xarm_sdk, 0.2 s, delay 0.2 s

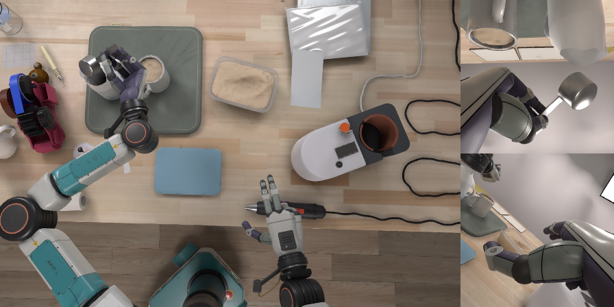R 448 169 1085, 26 42 -87, 46 73 50, 85, tips 82 26 99, 24 124 108, 4 129 114, -8 29 64, -16 31 56. L 411 709 1136, 8 91 41, -64 -26 72, 0, tips 15 -41 121, 21 -53 121, 3 -51 123, -12 -49 119, -28 -50 106. Camera 407 261 1957, 7 8 -99, 73 -69 0
right.set_servo_cartesian([448.1, 169.0, 1085.1, 150.1, 0.0, 147.9])
right.set_gripper_position(780)
right.move_thumb(82.0, 26.1, 99.4)
right.move_index(23.9, 123.7, 108.1)
right.move_middle(4.2, 129.3, 114.0)
right.move_ring(-7.7, 29.0, 64.5)
right.move_little(-16.1, 30.6, 55.6)
left.set_servo_cartesian([411.1, 708.9, 1136.0, 60.6, 34.0, 157.2])
left.set_gripper_position(0)
left.move_thumb(15.2, -40.8, 121.4)
left.move_index(21.0, -53.1, 120.6)
left.move_middle(3.2, -50.9, 122.6)
left.move_ring(-12.4, -48.7, 119.4)
left.move_little(-27.8, -50.4, 106.2)

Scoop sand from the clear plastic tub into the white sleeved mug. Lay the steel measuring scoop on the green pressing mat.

right.set_servo_cartesian([448.4, 168.7, 1085.1, 150.1, 0.0, 147.9])
right.set_gripper_position(779)
right.move_thumb(82.2, 26.7, 99.6)
right.move_index(24.2, 124.0, 108.3)
right.move_middle(4.3, 129.5, 113.9)
right.move_ring(-8.8, 29.1, 63.8)
right.move_little(-15.2, 30.6, 56.2)
left.set_servo_cartesian([454.3, 670.7, 1161.7, 76.8, 41.3, 163.5])
left.move_thumb(17.1, -70.9, 103.9)
left.move_index(20.0, -38.1, 114.6)
left.move_middle(4.5, -42.8, 118.6)
left.move_ring(-12.0, -45.0, 117.3)
left.move_little(-27.7, -50.3, 106.5)
